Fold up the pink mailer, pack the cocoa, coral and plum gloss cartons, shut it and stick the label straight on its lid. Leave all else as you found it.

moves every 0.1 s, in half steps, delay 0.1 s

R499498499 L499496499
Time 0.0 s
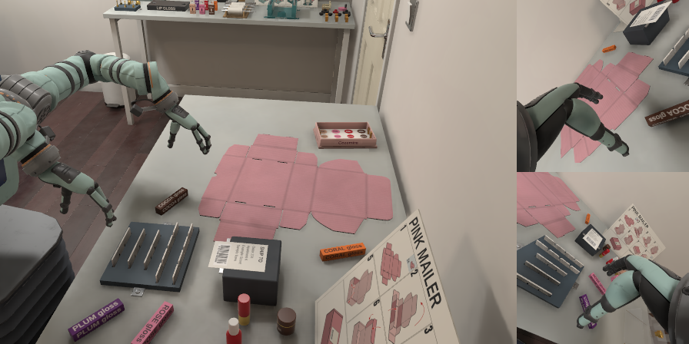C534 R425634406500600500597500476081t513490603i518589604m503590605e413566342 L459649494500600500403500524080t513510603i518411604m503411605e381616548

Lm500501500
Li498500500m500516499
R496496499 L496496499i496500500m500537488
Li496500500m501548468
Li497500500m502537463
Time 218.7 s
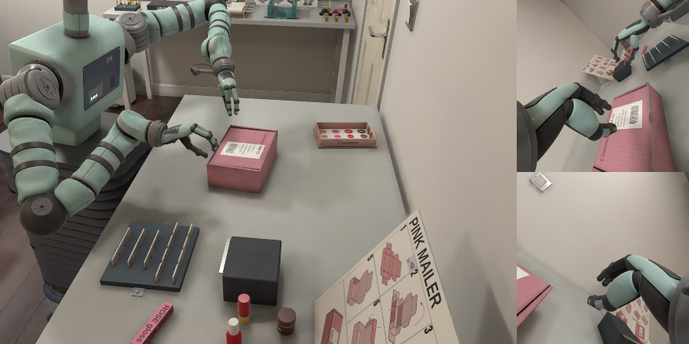C534 R475642479574566491563426477029t513518605i518560606m503560605e392650426 L485641536514593466465537586026t511481604i520444608m503440606e465597641

L502468591i499496498
L500466592
L500470586i499500500
L502480551t501500501i499500500
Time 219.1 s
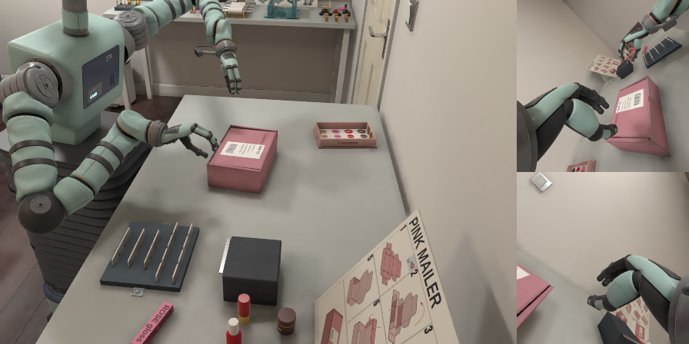C534 R475642479574566491563426477029t513518605i518560606m503560605e391649426 L486634556514593466465537586030t512482604i519439605m503439606e448586656

L501492516
hold
L499498499500500500500m500500499
hold
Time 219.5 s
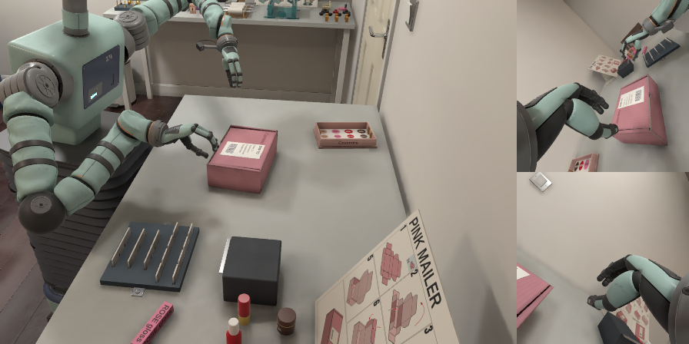C534 R475642479574566491563426477029t513518605i518560606m503560605e391649426 L486632560514593466465537586030t512482605i518439606m503439606e442585660

hold
hold
hold
hold
L501498499
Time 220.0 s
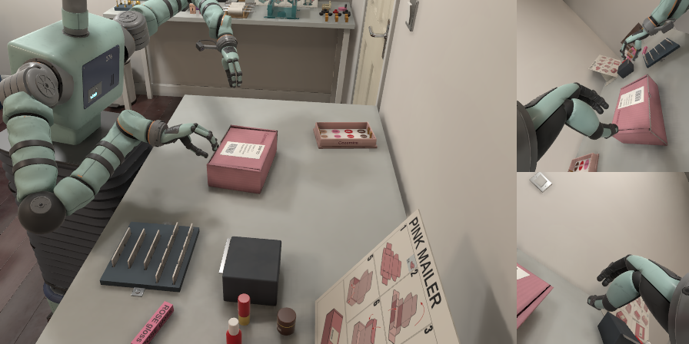C534 R475642479574566491563426477029t513518605i518560606m503560605e391649426 L486632560514593465465537586030t512482605i518439606m503439605e442585660

hold
L497498500
hold
hold
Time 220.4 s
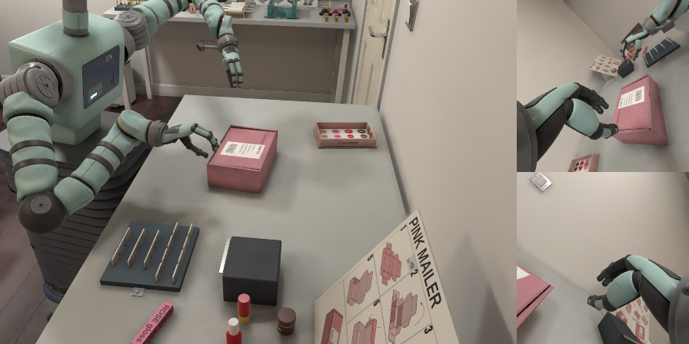C534 R475642479574566491563426477029t513518605i518560606m503560605e391649426 L486632560514593465465537586030t512482605i518439606m503439605e442585660

hold
hold
hold
hold
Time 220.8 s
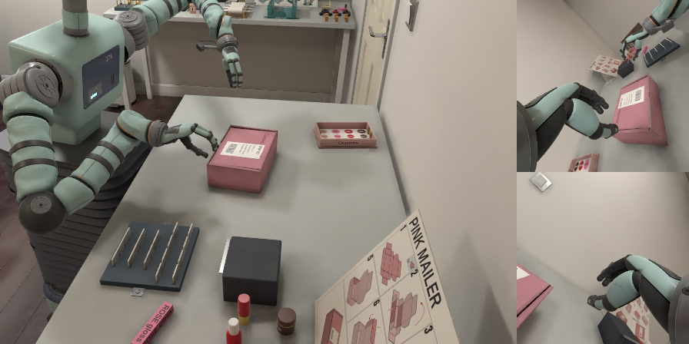C534 R475642479574566491563426477029t513518605i518560606m503560605e391649426 L486632560514593465465537586030t512482605i518439606m503439605e442585660

hold
hold
hold
hold
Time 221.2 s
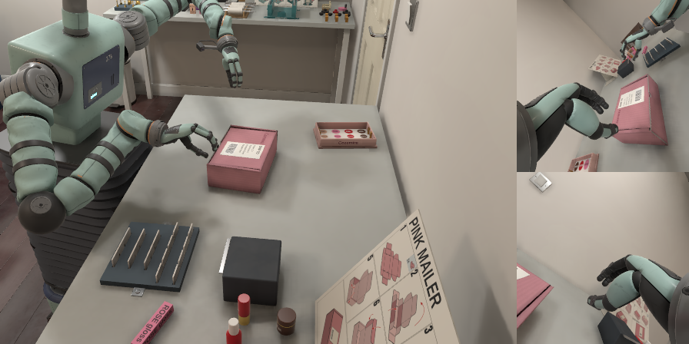C534 R475642479574566491563426477029t513518605i518560606m503560605e391649426 L486632560514593465465537586030t512482605i518439606m503439605e442585660

done
